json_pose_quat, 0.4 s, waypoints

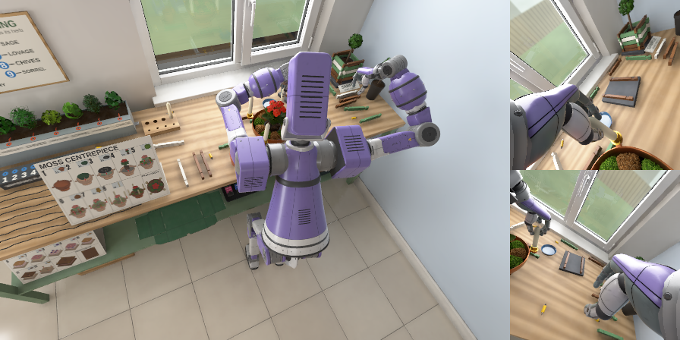R 423 -371 1156, 1 0 -100, 99 14 1, 22, tips 15 21 124, 15 73 125, 6 43 74, -10 40 66. L 560 -74 1026, 0 0 -100, -97 25 0, 16, tips 15 -31 125, 24 -61 125, 6 -62 126, -10 -43 56. Base. Camera -457 326 1947, 51 -16 -84, -16 -98 9
{"right": {"position": [0.423, -0.371, 1.156], "rotation": [0.004, 0.654, 0.756, 0.001], "gripper": 0.022, "thumb": [0.015, 0.021, 0.124], "index": [0.015, 0.073, 0.125], "middle": [0.006, 0.043, 0.074], "ring": [-0.010, 0.040, 0.066]}, "left": {"position": [0.560, -0.074, 1.026], "rotation": [0.002, 0.611, -0.791, 0.000], "gripper": 0.016, "thumb": [0.015, -0.031, 0.125], "index": [0.024, -0.061, 0.125], "middle": [0.006, -0.062, 0.126], "ring": [-0.010, -0.043, 0.056]}, "base": [0.000, 0.000, 0.000]}

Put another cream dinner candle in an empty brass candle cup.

{"right": {"index": [0.015, 0.072, 0.125], "middle": [0.006, 0.044, 0.074], "ring": [-0.010, 0.040, 0.065]}, "left": {"gripper": 0.033, "thumb": [0.014, -0.021, 0.125], "index": [0.024, -0.073, 0.126], "middle": [0.006, -0.073, 0.126], "ring": [-0.010, -0.041, 0.061]}}
